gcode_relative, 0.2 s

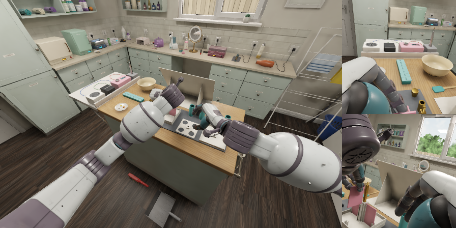R 570 -123 203, 43 37 -83, 90 -7 43, 50, tips 22 23 153, 30 93 155, 6 94 154. L 760 52 182, 57 -19 -80, -39 -92 -5, 0, tips 21 -48 153, 29 -67 155, 6 -69 154. Base. Head 0 43. Camera 133 0 648, 73 0 -68, 0 -100 0

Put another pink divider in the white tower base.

T1 G91 G1 X0.0 Y0.0 Z0.0 A0.0 B0.0 C0.0 S50.8
T2 G91 G1 X1.1 Y-0.8 Z-19.7
